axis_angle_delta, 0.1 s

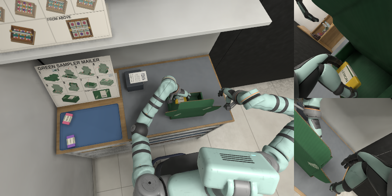R 410 -224 246, -14 1 -99, 99 -2 -14, 55, tips 13 6 105, 18 73 105, 3 73 105. L 501 -51 105, -8 2 -100, 7 100 1, 67, tips 12 2 104, 18 -78 105, 3 -79 105. Base. Camera 164 220 1060, 37 -7 -93, -18 -98 0

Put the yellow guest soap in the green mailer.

right position: 0.0 0.1 0.0; gripper: 5.5; thumb: 0.0 0.0 0.0; index: 0.0 0.0 0.0; middle: 0.0 0.0 0.0
left position: -0.1 -0.8 -3.8; rotation: -0.88 -0.44 0.20 0.6; gripper: 5.3; thumb: 0.0 -1.4 0.0; index: 0.0 1.0 0.0; middle: 0.0 0.5 0.0
base: 0.0 0.0 0.0
